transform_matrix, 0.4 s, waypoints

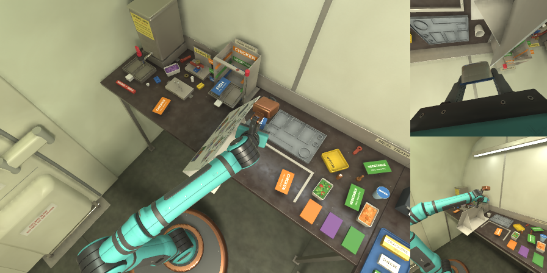R 586 -164 1189, 84 5 -55, -7 100 -1, 56. Base. Camera 76 -260 2041, 39 27 -88, 46 -88 -6
matrix: -0.544 -0.066 0.836 0.586 -0.040 0.998 0.053 -0.164 -0.838 -0.005 -0.546 1.189; gripper: 0.056
base: 0.000 0.000 0.000

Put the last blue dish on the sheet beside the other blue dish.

matrix: -0.510 0.030 0.860 0.645 0.013 1.000 -0.027 -0.061 -0.860 -0.003 -0.510 1.219; gripper: 0.053
